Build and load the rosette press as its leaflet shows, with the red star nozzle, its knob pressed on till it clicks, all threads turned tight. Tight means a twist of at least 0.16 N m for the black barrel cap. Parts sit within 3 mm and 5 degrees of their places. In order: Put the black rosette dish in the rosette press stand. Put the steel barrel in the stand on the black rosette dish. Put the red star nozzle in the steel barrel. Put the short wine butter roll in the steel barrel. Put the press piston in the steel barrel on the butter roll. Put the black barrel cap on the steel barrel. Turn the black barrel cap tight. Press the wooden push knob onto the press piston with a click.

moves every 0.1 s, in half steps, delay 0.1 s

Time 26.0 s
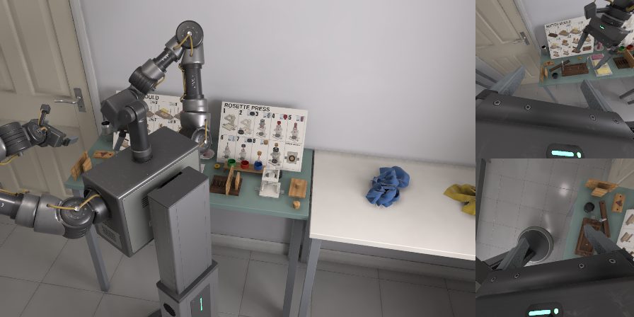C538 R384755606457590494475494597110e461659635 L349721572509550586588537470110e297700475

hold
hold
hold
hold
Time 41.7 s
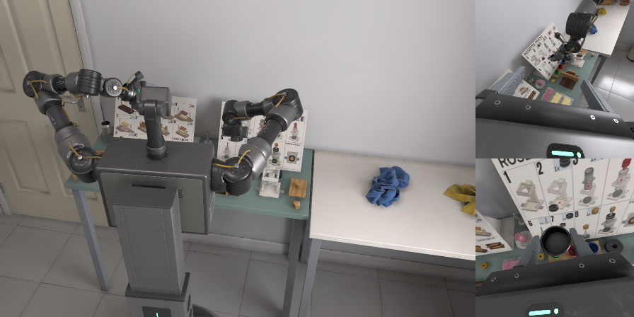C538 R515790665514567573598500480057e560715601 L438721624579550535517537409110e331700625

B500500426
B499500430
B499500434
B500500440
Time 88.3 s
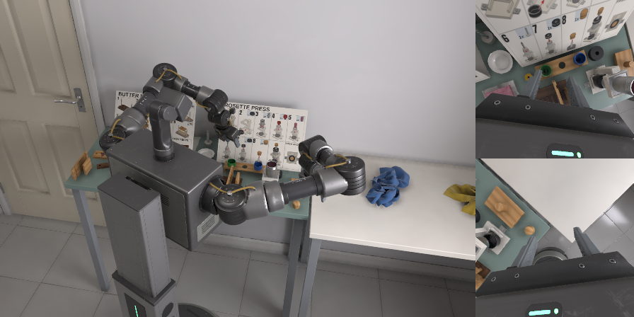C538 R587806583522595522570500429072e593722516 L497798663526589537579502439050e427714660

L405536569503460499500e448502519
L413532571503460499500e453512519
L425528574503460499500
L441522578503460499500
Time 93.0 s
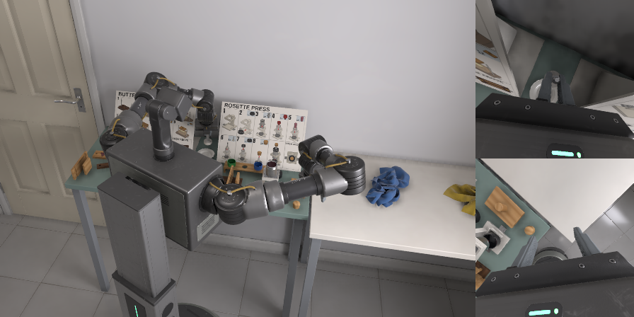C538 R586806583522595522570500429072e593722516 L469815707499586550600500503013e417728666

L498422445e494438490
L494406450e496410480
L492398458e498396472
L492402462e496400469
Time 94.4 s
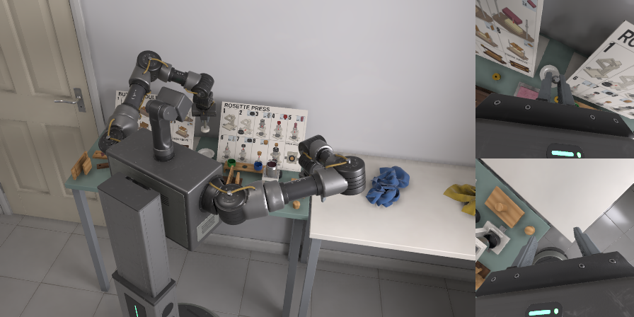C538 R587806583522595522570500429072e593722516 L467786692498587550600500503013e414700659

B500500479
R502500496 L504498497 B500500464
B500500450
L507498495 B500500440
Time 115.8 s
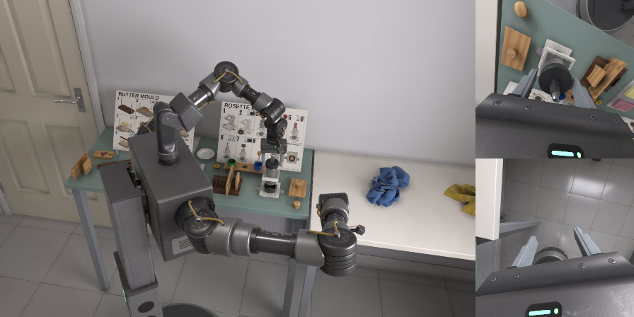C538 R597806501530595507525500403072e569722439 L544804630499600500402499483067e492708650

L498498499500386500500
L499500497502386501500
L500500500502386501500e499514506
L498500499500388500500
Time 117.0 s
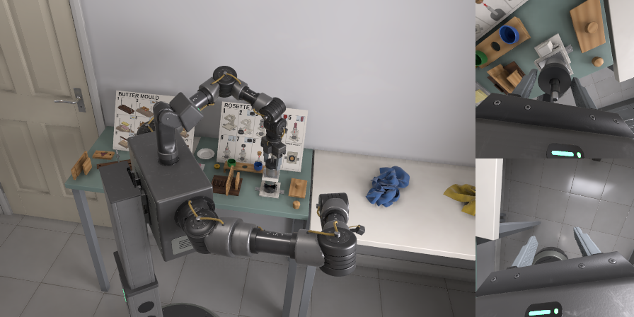C538 R597806501530595507525500403072e569722439 L544803629500600500570500429067e491713653

L500500500500386500500
L501498498500386500500e501498498
L501500498500388500500e502496496
L502498501500388500500
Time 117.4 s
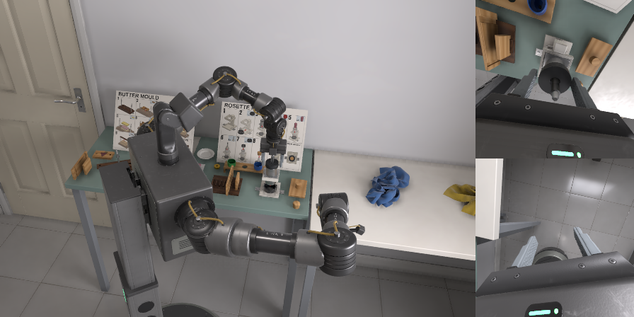C538 R597806501530595507525500403072e569722439 L544803629500600500600500506067e492713653

L500500500500386500500e501498498
L499500502500384500500e501496498
L499500502500386500500e502494496
L500498500500388500500e501498498
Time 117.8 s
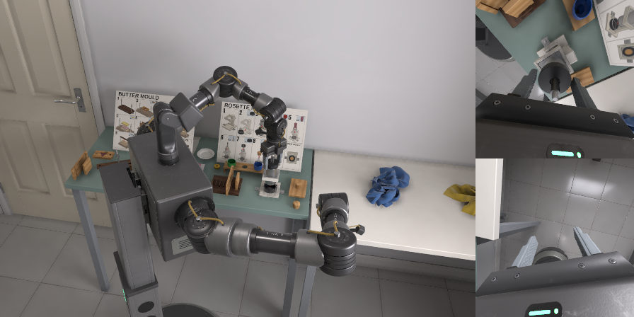C538 R597806501530595507525500403072e569722439 L544803629500600500569500573067e492713653

L500500500500386500500
L500498500500386500500e501498498
L499500502500394500500e501496498
L499498502500408500500
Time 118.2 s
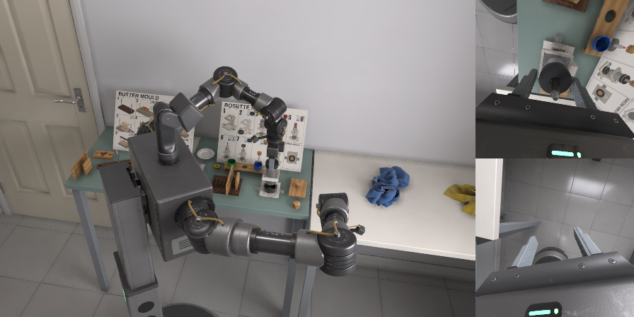C538 R597806501530595507525500403072e569722439 L544803629500600500501500600067e492713652

L500500500500434500500
L500500500500466500500
L500500500500490500500
hold
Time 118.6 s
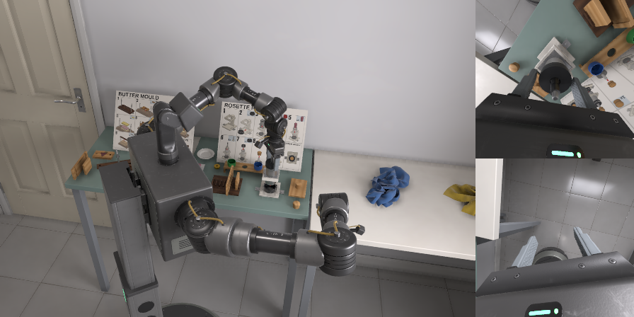C538 R597806501530595507525500403072e569722439 L544803629499600500464499593067e492714653

hold
L500500500500500500460
L500500500500500500460
L500500500500500500460
L500500500500500500460
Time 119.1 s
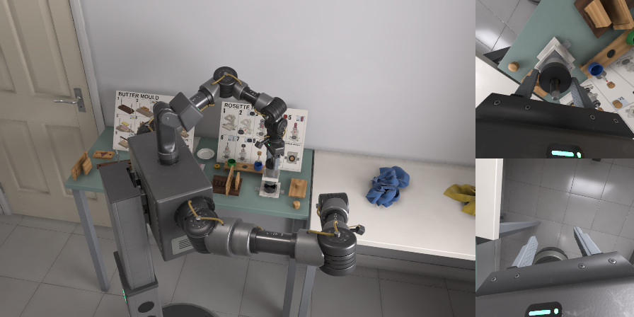C538 R597806501530595507525500403072e569722439 L544803629499600500463499593057e492714653

L500500500500500500490
L500500500500500500490
L500500500500500500490
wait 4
L500500500500542500500
L500500500500582500500e499482493
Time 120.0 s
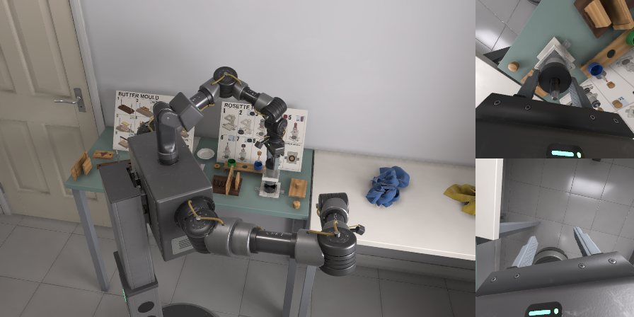C538 R597806501530595507525500403072e569722439 L544803629499600500471499596057e492714653

L500500500500610500500
L500500500500618500500
L500500500500622500500e501476489
L501500498500622500500
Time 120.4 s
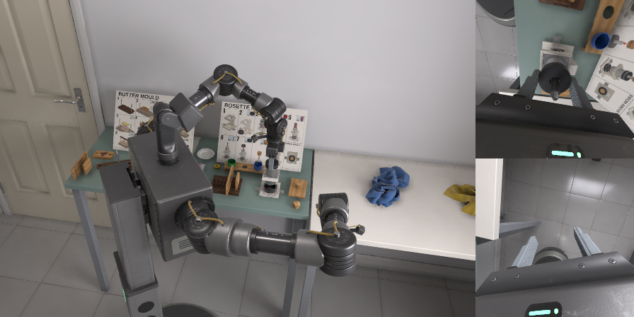C538 R597806501530595508525500403072e569722439 L544803629500600501544500590057e492710651

L501500498500620500500
L500500500500622500500
L500500500499620502500e500492496
L500500500500622500500e499502502
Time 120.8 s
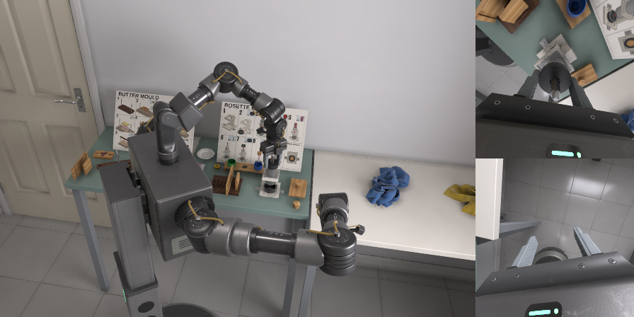C538 R597806501530595507525500403072e569722439 L544803629500600500592500540057e492707649

L500500500500620500500
L500500500500620500500e497498501
L500500500500622500500e499502502
L500500500500622500500
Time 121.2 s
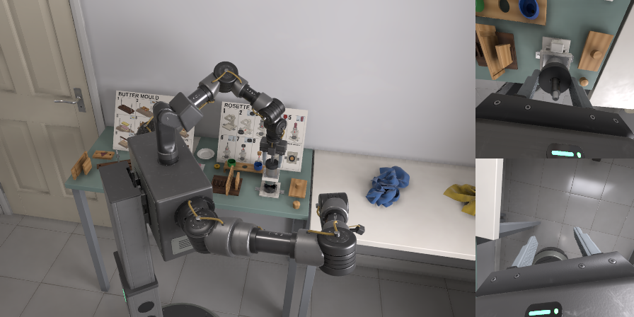C538 R597806501530595507525500403072e569722439 L544803629500600500588500453057e492707649

L500500500500622500500e498502504
L500500500500620500500
L500500500498620499500e498502504
L500500500498622499500
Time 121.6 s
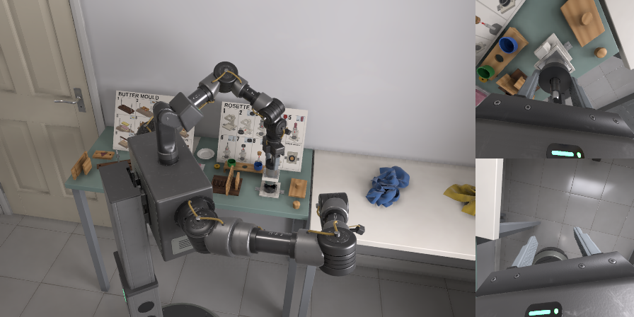C538 R597806501530595507525500403072e569722439 L544803629500600500527500404057e492706650

L500500500500622500500e498504504
L502500501500622500500
L502500501500622500500e500502500
L502500501500622500500e499502502
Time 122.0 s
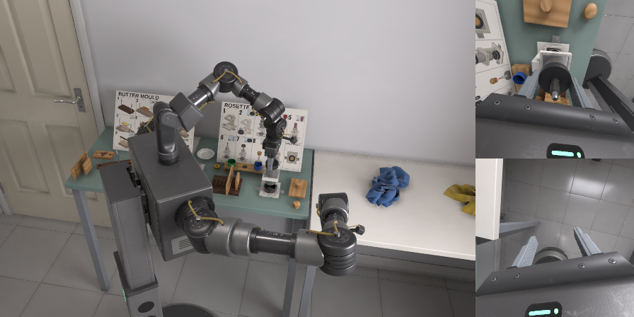C538 R597806501530595507525500403072e569722439 L544804629499600500450499414057e492706649

L502500501500622500500
L502500501500622500500e501506503
L502500501498620499500
L502500501498618499500
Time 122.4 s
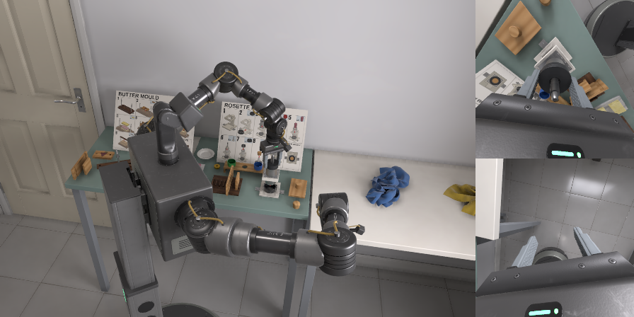C538 R597806501530595507525500403072e569722439 L544804630499600500403499476057e492707650

L502500501500606500500
L501500498501588498500
L501500498500554500500
L501500498500524500500
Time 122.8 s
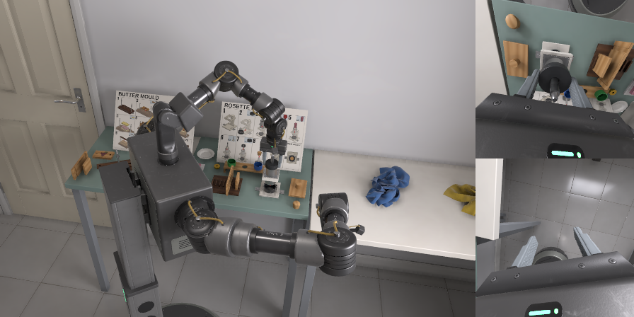C538 R597806501530595508525500403072e569722439 L544804630499600500405500532057e492705648

hold
L500500500
hold
L500500500500500500510
hold
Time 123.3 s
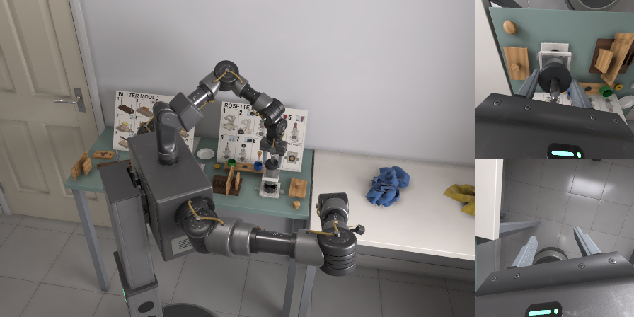C538 R597806501530595507525500403072e569722439 L544804630499600500407499537057e493704648

hold
hold
L500500500500478500500
L500500500500442500500
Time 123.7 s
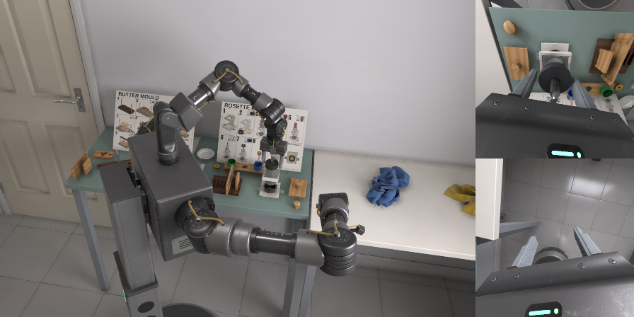C538 R597806501530595507525500403072e569722439 L544804629499600500406499533067e493705648

L499500502500410500500
L497500501500392500500
L497500501500386500500
L498500499500384500500e497516510
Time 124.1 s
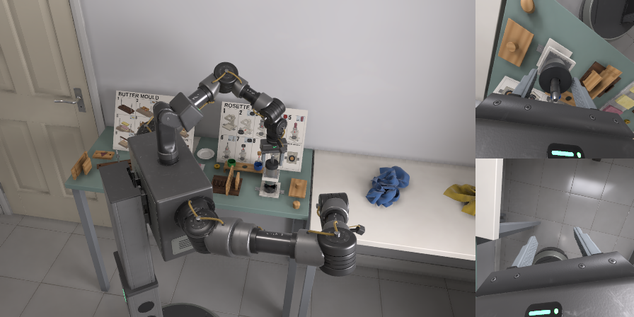C538 R597806501530595507525500403072e569722439 L544804630500600499405499469067e492708651

L498500499502386501500
L500498500502386501500
L500500500500386500500
L498502499500384500500
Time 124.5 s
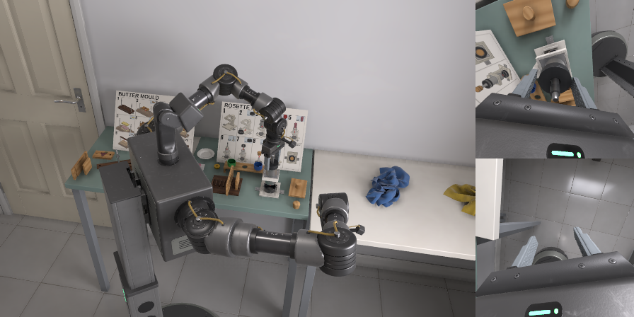C538 R597806501530595508525500403072e569722439 L544804629500600500453499412067e492712652

L498500499500384500500
L501500498500386500500e500500500
L501500498500386500500
L501498498502386501500e502494496
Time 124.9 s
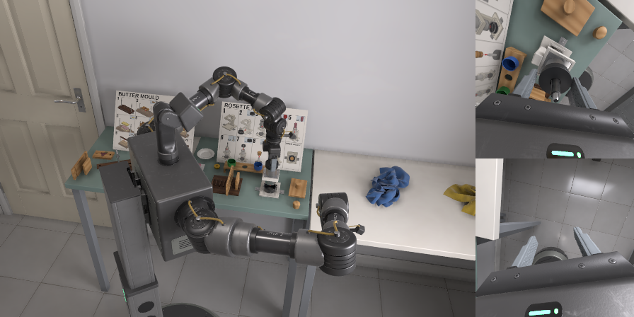C538 R597806501530595507525500403072e569722439 L544804629500600499526499404067e491714653

L499500497502384501500e502496496
L500500500502386501500
L500500500500386500500e501498498
L500500500500386500500e501498498
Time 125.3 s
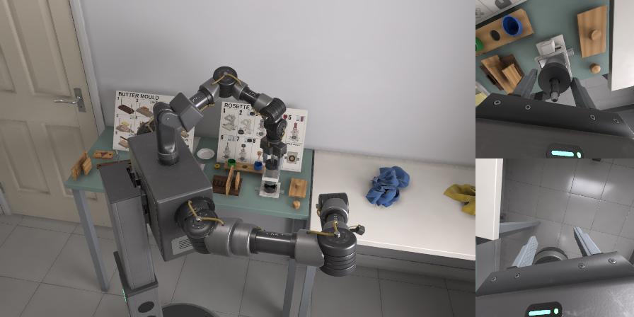C538 R597806501530595507525500403072e569722439 L544804629500600500581500441067e492714653

L500498500500384500500
L501500498500384500500e501498498
L502500501500386500500
L502500501502386501500e502496496
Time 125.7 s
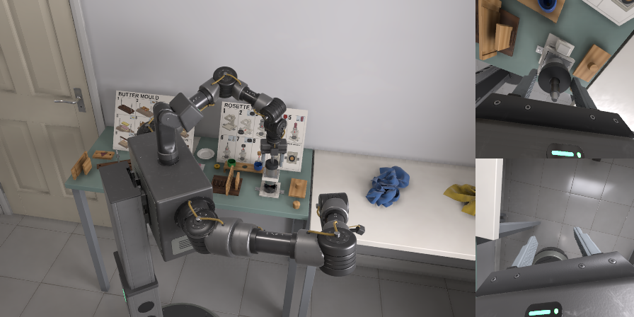C538 R597806501530595508525500403072e569722439 L544804629500600500597500522067e492714653

L500500500500386500500e501498498
L500498500500386500500
L500498500500386500500e500498500
L499500502500386500500e501498498
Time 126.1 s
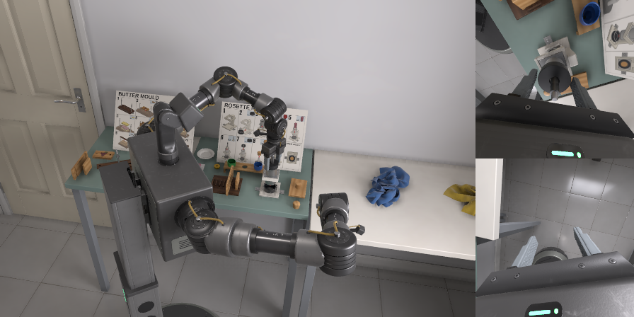C538 R597806501530595508525500403072e569722439 L544804629500600500555500583067e492714653

L501500503500394500500
L500500500500406500500e500502500
L500500500500434500500e503492495
L500500500500466500500
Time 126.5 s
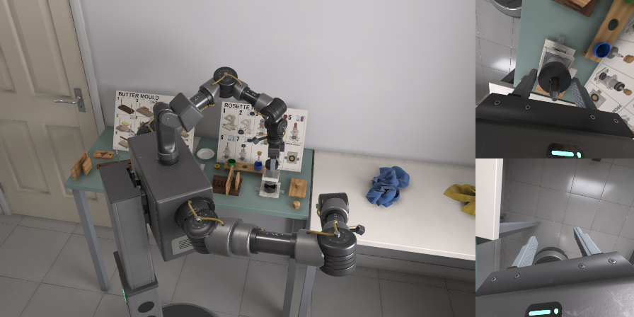C538 R597806501530595507525500403072e569722439 L545804629500600500501500600067e492714653

hold
hold
hold
L500500500500500500460
L498500499500500500460
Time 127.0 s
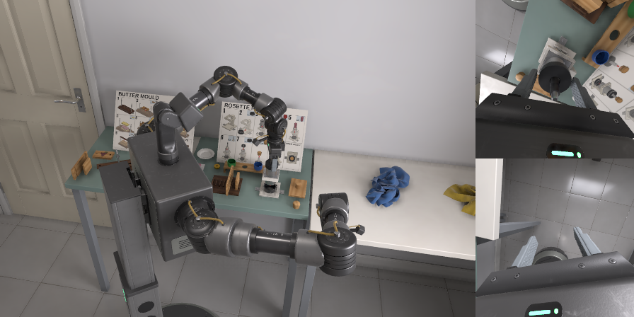C538 R597806501530595507525500403072e569722439 L545804629500600500492500600067e492713652

L498500499500500500460
L498500499500500500460
L500500500500500500490
L500500500500500500490
L500500500500500500490
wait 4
L500500500500540500500
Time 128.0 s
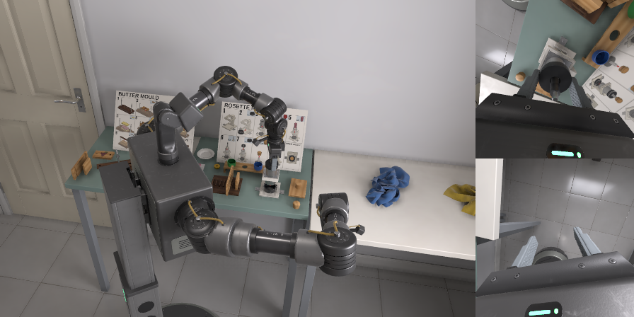C538 R597806501530595507525500403072e569722439 L545804629499600500492500600057e492713652

L498500499500580500500
L498500499500606500500e501478489
L498500499500612500500
L500500500500614500500
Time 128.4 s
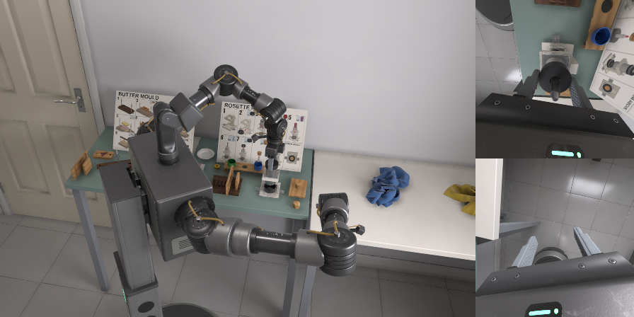C538 R597806501530595507525500403072e569722439 L544804629500600500542500591057e492711651

L499500502500616500500e502476487
L499500502500616500500e502486492
L499500502500618500500
L499500502500618500500e498496499
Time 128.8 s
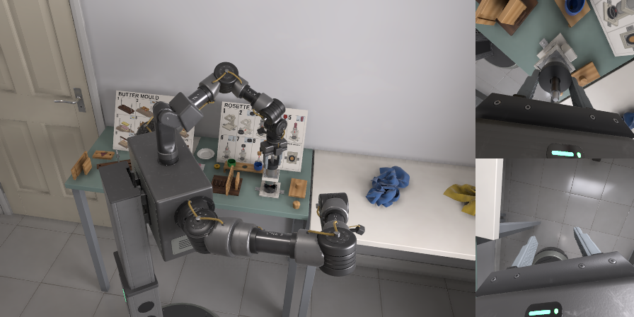C538 R597806501530595508525500403072e569722439 L544804629500600500593500537057e492707649

L499500502500618500500e499502502
L501500503500616500500
L501500503500618500500e500508504
L501500503501616498500
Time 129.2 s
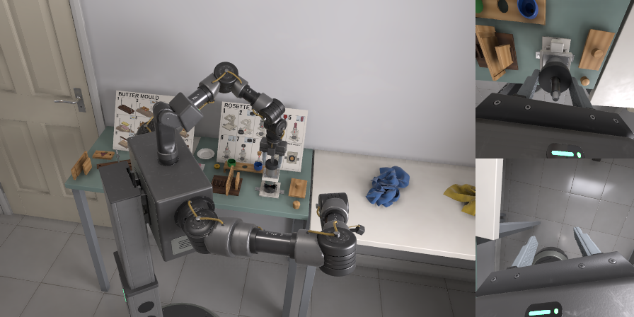C538 R597806501530595508525500403072e569722439 L544804629499600500587501451057e492707649

L501502503501616498500e497504505
L501502503501616498500
L502500501500618500500e499502502
L504500502500616500500
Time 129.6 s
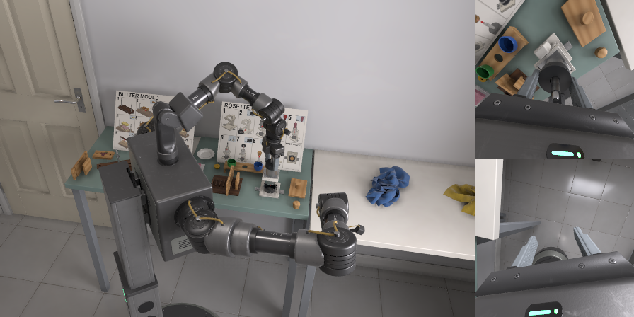C538 R597806501530595508525500403072e569722439 L544804629500600500529500404057e492707650

L504500502498618499500e500500500
L502500501498618499500e498504504
L502502501498614499500
L503500499498596499500
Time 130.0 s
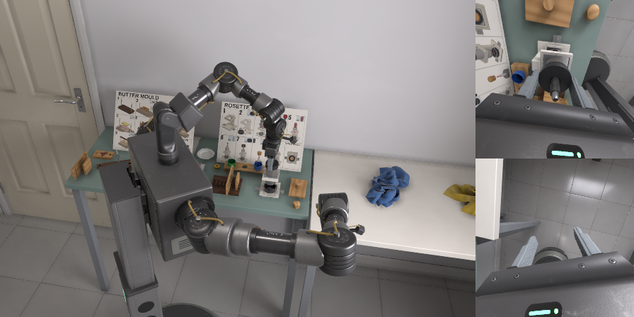C538 R597806501530595507525500403072e569722439 L544804630499600500454500411057e492707650

L503500499500578500500e501506503
L503500499500566500500
L503500499498564499500
L503500499498564499500
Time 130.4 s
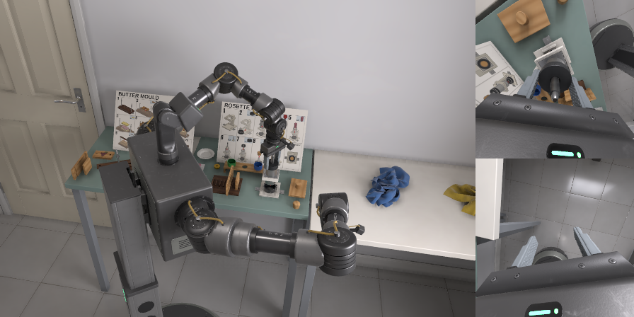C538 R597806501530595507525500403072e569722439 L544804630499600500419499442057e492708650

L503500499501564498500e502506501
L503500499501560498500
L503500499500556500500
L501502503500538500500
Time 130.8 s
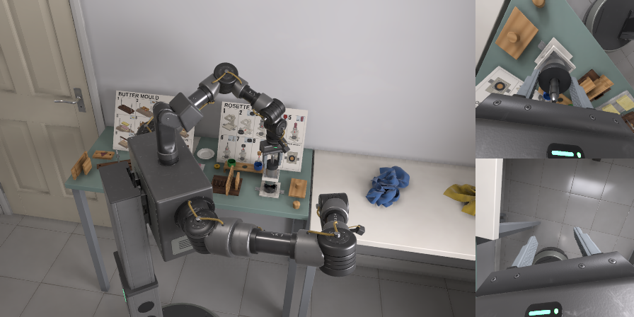C538 R597806501530595508525500403072e569722439 L544804629499600500403499476057e492708650

L502502501500520500500
hold
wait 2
L502500501500502500512
hold
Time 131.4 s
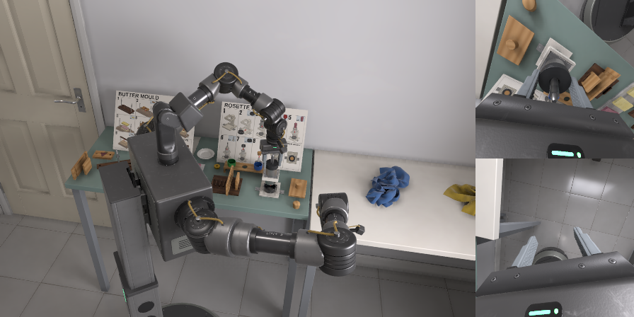C538 R597806501530595508525500403072e569722439 L544804629499600500401499483057e492708650

hold
hold
hold
L497500501
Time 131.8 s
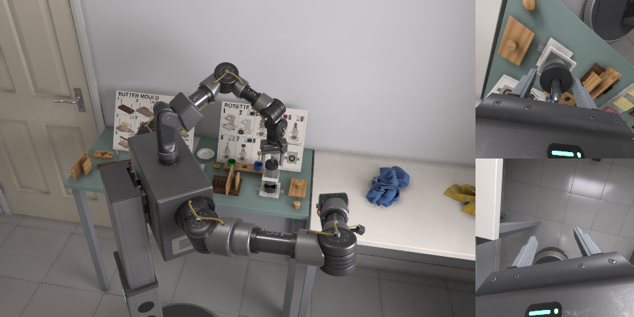C538 R597806501530595507525500403072e569722439 L544804630499600500401499484069e492707650

hold
hold
hold
L500486500500500500493
L498468499
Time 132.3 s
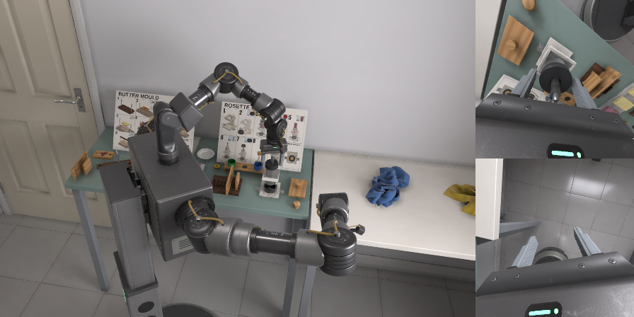C538 R597806501530595507525500403072e569722439 L544804630499600500401499484069e492707650

L500442500
L501426498
L505424494498498499500
L509436487498494499500
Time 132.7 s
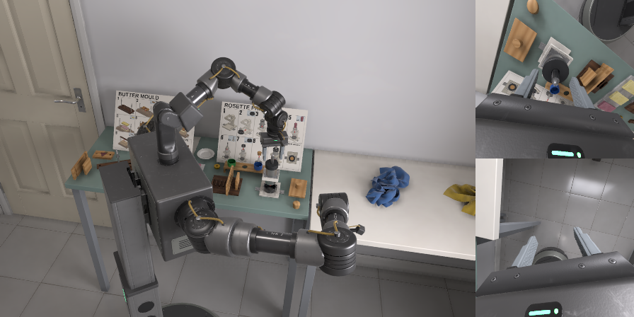C538 R597806501530595507525500403072e569722439 L544791629500600500401500484062e489700648

L516458481497482496500
L523476476496472494500
L527492473495464493500
L528500471493462492500
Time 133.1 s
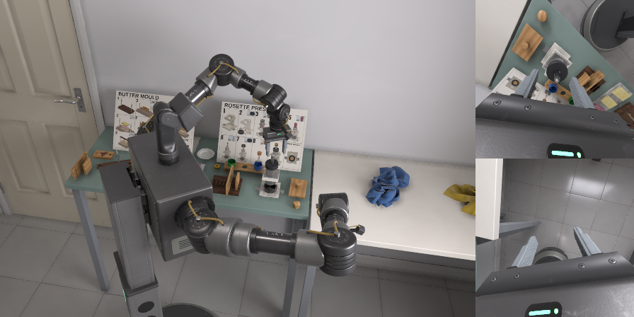C538 R597806501530595507525500403072e569722439 L548785625503600498405502468062e490698647

L526506470494462490500
L526510470494462490500
L526516470496462491500
L530520470495462493500
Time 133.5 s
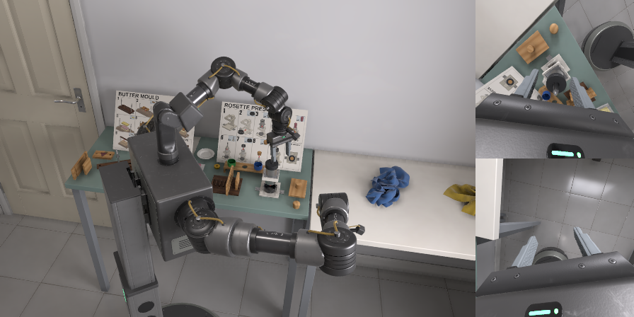C538 R597806501530595507525500403072e569722439 L554787620510599496417506445062e492701647

L528526471493460492500
L530528472494460490500
L526532475494460490500
L527530473494460490500
